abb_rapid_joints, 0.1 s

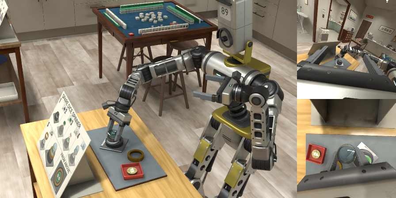R joints 67 33 -63 84 -125 84 40, 585 -173 115, 38 3 -93, 8 -100 0, 53. L joints 48 32 13 122 -83 84 3, 399 172 467, 44 -90 -7, -89 -44 13, 110. Torso joints 401. Base. Camera 1347 1124 1155, -52 -70 -49, -81 58 3
T_ROB_R: MoveAbsJ [66.8,32.7,-63.4,84.4,-125.2,83.6,39.7], vmax, fine, tool0;
T_ROB_R: g_MoveTo 53.1;
T_ROB_L: MoveAbsJ [47.7,31.7,12.7,122.2,-83.2,83.9,3.1], vmax, fine, tool0;
T_ROB_L: g_MoveTo 110.0;
Set_torso [401.3];
Set_base [0.0,0.0,0.0];

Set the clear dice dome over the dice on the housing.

T_ROB_R: MoveAbsJ [66.9,39.7,-60.9,92.3,-122.5,87.9,43.0], vmax, fine, tool0;
T_ROB_R: g_MoveTo 49.0;
Set_base [-0.2,0.0,0.0];
